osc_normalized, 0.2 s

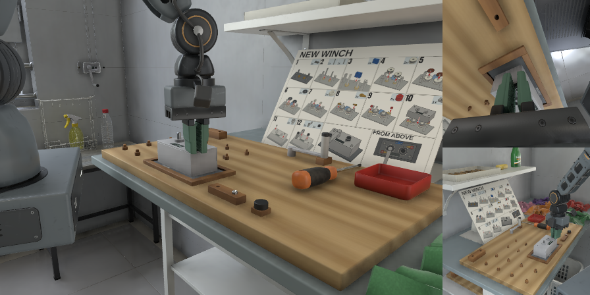R 385 -33 85, 0 0 -100, -100 -4 0, 8. Camera 235 -589 219, 33 92 -24, 94 -34 0

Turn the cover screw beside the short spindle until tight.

[-0.029, 0.006, 0.006, -0.001, -0.001, -0.683, 1.00]
